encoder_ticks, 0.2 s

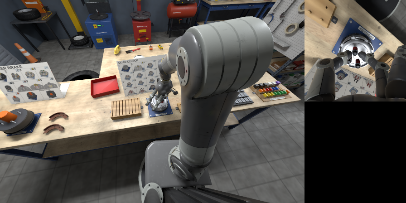R joints -40 11 -35 124 -7 55 -143, 471 57 131, 0 -1 -100, -63 78 0, 18, tips 0 -22 176, 30 119 162, 0 19 178, -30 124 157. Torso joints 746. Camera 13 154 745, 58 -2 -82, -4 -100 0
1592,2173,1655,3457,1972,2679,422,18,0,-22,176,30,119,162,0,19,178,-30,124,157,746

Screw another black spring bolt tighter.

1593,2176,1656,3459,1977,2673,423,8,0,-17,176,30,124,156,0,15,178,-30,124,157,747
